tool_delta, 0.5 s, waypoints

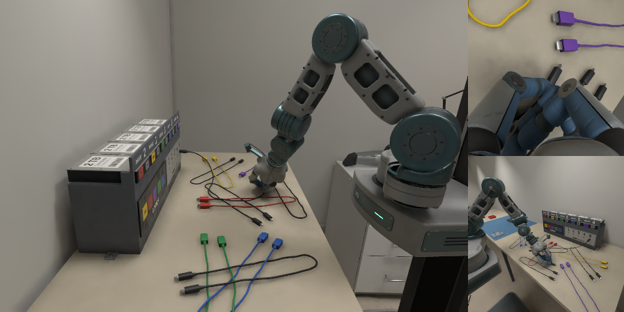R 109 419 930, -17 76 63, 97 0 26, 0, tips 0 -4 155, -23 0 96, 0 9 155, 16 0 126. Base. Camera 434, 1 33 95, 100 -3 0

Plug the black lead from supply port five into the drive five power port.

R508501486500499500500t500519487i499500501m500483489r504500495 B500500500
